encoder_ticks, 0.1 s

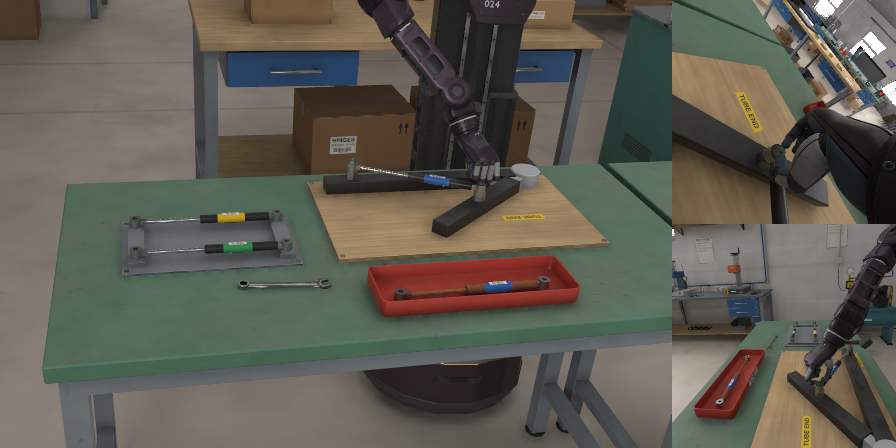R joints 86 36 -129 92 -140 19 -120, 525 -108 68, 0 0 -100, 80 60 0, 4, tips 15 27 90, 15 50 91, 6 36 61, -8 34 55, -18 33 49. Torso joints 808. Base. Camera 2119 -576 843, -87 9 -48, 7 100 6
3023,2461,582,3092,459,2265,681,4,15,27,90,15,50,91,6,36,61,-8,34,55,-18,33,49,808,0,0,2048

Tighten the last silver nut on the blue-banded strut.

2930,2482,725,3155,338,2527,915,0,15,32,88,16,44,89,6,36,59,-8,34,52,-17,33,47,807,0,0,2048
